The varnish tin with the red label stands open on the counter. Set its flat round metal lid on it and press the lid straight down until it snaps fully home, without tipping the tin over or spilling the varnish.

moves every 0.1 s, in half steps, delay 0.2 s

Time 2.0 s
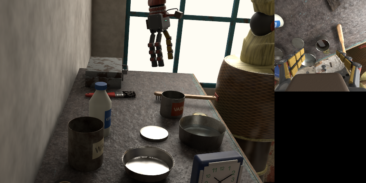C521 R535584550519598491540500592118e600463604

R513546387504446538500
R506558394500446536500
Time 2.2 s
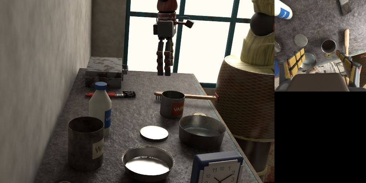C521 R536588538507600499521499598118e603465596

R499572401496444537500
R492578422493448533500
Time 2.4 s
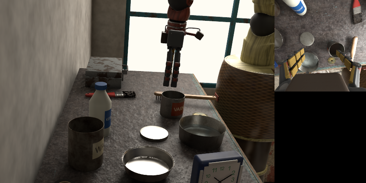C521 R538594525493600501501499600118e606467588

R488578449492454528500
R486562474491464520500
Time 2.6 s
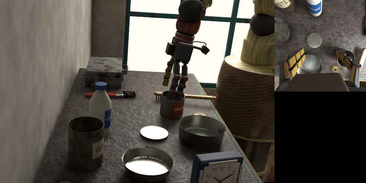C521 R537602515481598497481499598118e607471582

R489544492492476511500
R492522499495488507500
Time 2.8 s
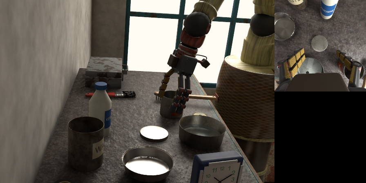C521 R536610509473596492466499594118e607475577

hold
hold
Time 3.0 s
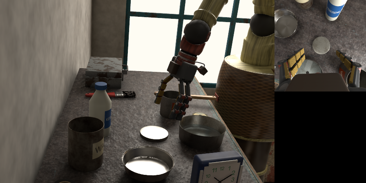C521 R534614508471595487459499591118e606477576

R501496504498500500500
hold
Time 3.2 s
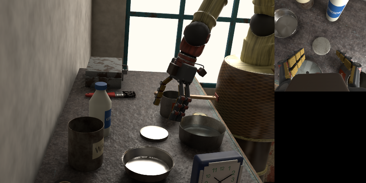C521 R534615508471595487458499591118e606478576

hold
R503496504
